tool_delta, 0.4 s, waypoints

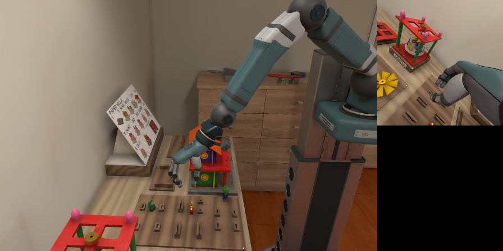R -10 514 699, 1 99 -11, -100 0 -9, 26, tips 15 27 124, 21 67 125, 4 68 125. Base. Camera 745, 0 42 91, 100 1 0

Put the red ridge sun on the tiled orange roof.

R377475596498500521499t500500500i500501500m500500500 B500500500
